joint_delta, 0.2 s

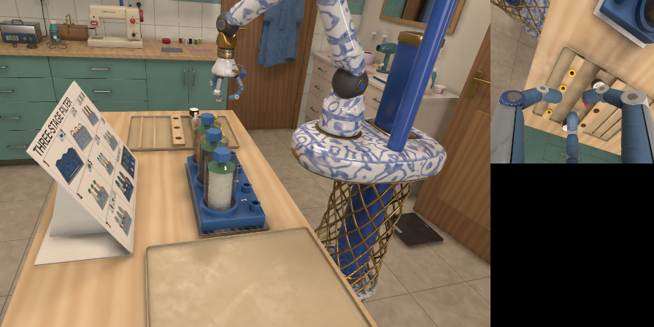R joints -16 27 -52 111 26 54 -46, 428 -186 168, 0 0 -100, 100 -5 0, 34, tips 0 -25 133, 22 13 132, -21 13 132. Torso joints 592. Base. Camera 694 920 552, -28 -83 -49, -96 27 9

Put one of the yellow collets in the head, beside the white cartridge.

R545561554532572420443501t500500500i500500500m500500500 B500500500
